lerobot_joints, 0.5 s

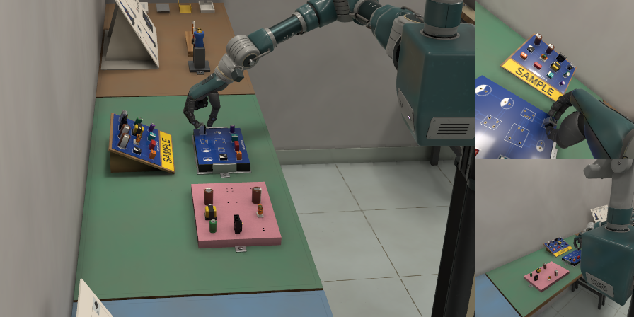R joints 99 78 -120 100 -114 36 -144, 537 -394 59, 0 0 -100, 100 0 0, 19, tips 14 30 124, 24 63 125, 6 64 125, -10 42 57, -22 41 52. Torso joints 671. Base. Camera 575 1558 954, -6 -89 -46, -100 6 3
{"j1.pos": 98.9, "j2.pos": 78.2, "j3.pos": -120.4, "j4.pos": 99.6, "j5.pos": -114.2, "j6.pos": 35.5, "j7.pos": -144.0, "grip.pos": 20, "thumb_x.pos": 14.2, "thumb_y.pos": 29.6, "thumb_z.pos": 124.0, "index_x.pos": 23.6, "index_y.pos": 63.4, "index_z.pos": 125.0, "middle_x.pos": 6.3, "middle_y.pos": 64.1, "middle_z.pos": 124.8, "ring_x.pos": -9.8, "ring_y.pos": 41.7, "ring_z.pos": 57.3, "little_x.pos": -21.9, "little_y.pos": 40.8, "little_z.pos": 51.5, "t1.pos": 671.5, "forward.pos": 0.0, "left.pos": 0.0, "turn_left.pos": 0.0}

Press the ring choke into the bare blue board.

{"j1.pos": 98.4, "j2.pos": 76.4, "j3.pos": -117.0, "j4.pos": 115.5, "j5.pos": -128.1, "j6.pos": 46.5, "j7.pos": -123.9, "grip.pos": 20, "thumb_x.pos": 14.8, "thumb_y.pos": 28.9, "thumb_z.pos": 124.0, "index_x.pos": 23.6, "index_y.pos": 64.2, "index_z.pos": 125.0, "middle_x.pos": 6.2, "middle_y.pos": 64.0, "middle_z.pos": 124.8, "ring_x.pos": -9.7, "ring_y.pos": 40.7, "ring_z.pos": 64.7, "little_x.pos": -21.0, "little_y.pos": 39.4, "little_z.pos": 58.3, "t1.pos": 673.2, "forward.pos": -0.1, "left.pos": -0.1, "turn_left.pos": 0.0}
